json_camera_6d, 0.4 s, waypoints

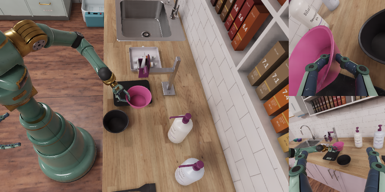R -384 98 555, 82 -38 42, 51 82 -24, 83, tips 0 -50 96, 0 49 97. L -85 24 975, 62 77 16, -77 57 28, 0, tips 0 1 94, 0 -5 96. Camera 961, 9 -53 -84
{"right": {"position": [-0.384, 0.098, 0.555], "rotation": [0.251, -0.415, -0.875, 0.510, 0.825, -0.245], "gripper": 0.083, "thumb": [0.000, -0.050, 0.096], "index": [0.000, 0.049, 0.097]}, "left": {"position": [-0.085, 0.024, 0.975], "rotation": [-0.122, 0.302, -0.945, -0.774, 0.568, 0.281], "gripper": 0.000, "thumb": [0.000, 0.001, 0.094], "index": [0.000, -0.005, 0.096]}}

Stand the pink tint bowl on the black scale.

{"right": {"position": [-0.384, 0.098, 0.555], "rotation": [0.250, -0.415, -0.875, 0.510, 0.824, -0.246], "gripper": 0.083, "thumb": [0.000, -0.049, 0.096], "index": [0.000, 0.049, 0.097]}, "left": {"position": [-0.089, -0.032, 1.050], "rotation": [-0.020, 0.329, -0.944, -0.721, 0.650, 0.242], "gripper": 0.000, "thumb": [0.000, -0.021, 0.077], "index": [0.000, 0.030, 0.055]}}
